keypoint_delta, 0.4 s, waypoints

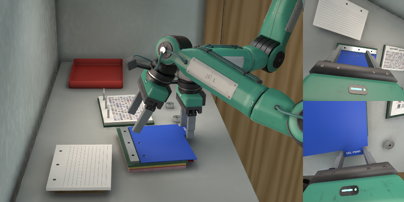R 119 639 1311, 0 100 1, -19 -1 98, 59. L -27 545 1172, -44 90 4, -18 -13 98, 78. Base. Camera 668, 1 39 92, 100 -3 0

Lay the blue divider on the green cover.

R500500499503500486497500515 L500500500 B500500500
